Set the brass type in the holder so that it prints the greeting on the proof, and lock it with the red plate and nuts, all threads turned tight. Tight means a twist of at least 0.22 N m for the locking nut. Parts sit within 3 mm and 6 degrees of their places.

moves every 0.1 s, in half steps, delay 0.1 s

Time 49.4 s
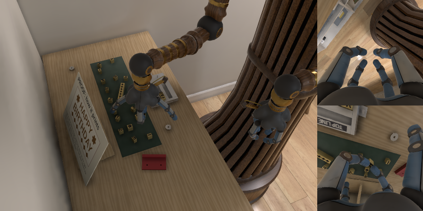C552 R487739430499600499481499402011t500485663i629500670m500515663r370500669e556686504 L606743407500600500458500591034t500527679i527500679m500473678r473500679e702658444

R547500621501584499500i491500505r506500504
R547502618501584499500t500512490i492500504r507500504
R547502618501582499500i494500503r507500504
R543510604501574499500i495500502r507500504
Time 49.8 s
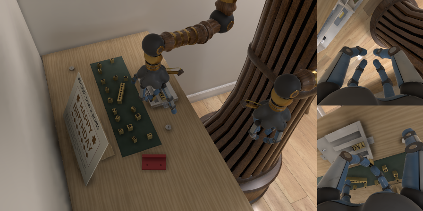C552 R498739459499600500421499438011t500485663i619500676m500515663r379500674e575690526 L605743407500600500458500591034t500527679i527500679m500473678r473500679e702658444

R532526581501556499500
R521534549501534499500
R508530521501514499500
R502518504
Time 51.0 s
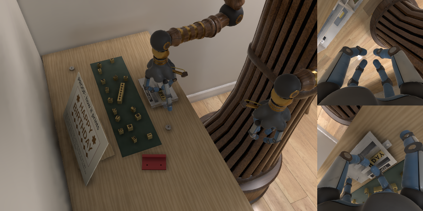C552 R503747469500600500407500464011t500485663i615500677m500516663r384500677e584690534 L605743407500600500458500591034t500527679i527500679m500473678r473500679e702658444

hold
R503506500
R501514499
R503512497
R504504496
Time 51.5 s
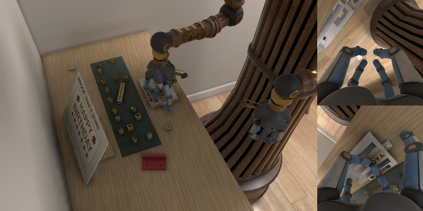C552 R503749469500600500407500464011t500485663i615500677m500516663r384500677e584690534 L606743407500600500458500591034t500527679i527500679m500473678r473500679e702658444

hold
hold
Rt500506495m500491494
Rt500499500m500499500
Rm500501500
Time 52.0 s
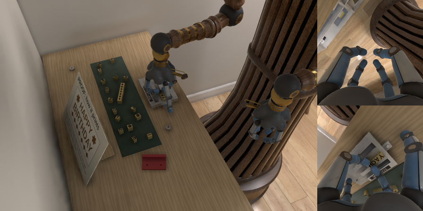C552 R503749469500600500407500464011t500485663i615500677m500516663r384500677e584690534 L605743407500600500458500591034t500527679i527500679m500473678r473500679e702658444

Rt500498500m500502500
Rt500497500m501503500
hold
hold
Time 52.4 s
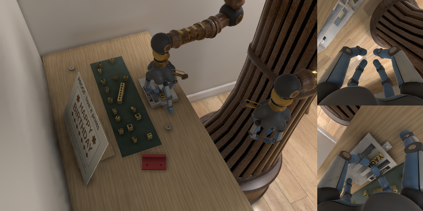C552 R504749469500600500407500463017t500482663i615500677m500518663r384500677e584690534 L606743407500600500458500591034t500527679i527500679m500473678r473500679e702658444

Ri513500494r488500493
R500492500i520500489r483500491
R500480500i523500486r483500490
R494468492500512500500i516500489r484500489
R483460477500530500500i511500491m500500499r487500490
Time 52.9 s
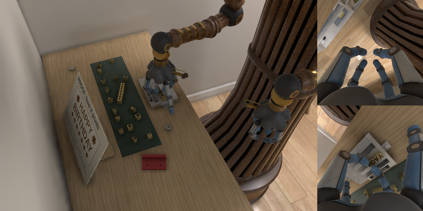C552 R504747468500600500407500463017t500482663i633500668m500519664r369500669e584690534 L606743407500600500458500591034t500527679i527500679m500473678r473500679e702658444

R470464456500552500500i506500494r490500492
R459482438500574500500i504500496r494500495
R450494430500586500500
R448498426500588500500i502500499
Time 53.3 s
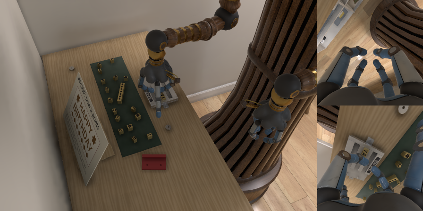C552 R496741458500600500400500510017t500482663i644500658m500519663r355500659e572690522 L606743407500600500458500591034t500527679i527500679m500473678r473500679e702658444

R448498426499588501500
R450500427499586501500
R453502433499582501500
R468510452499560501500
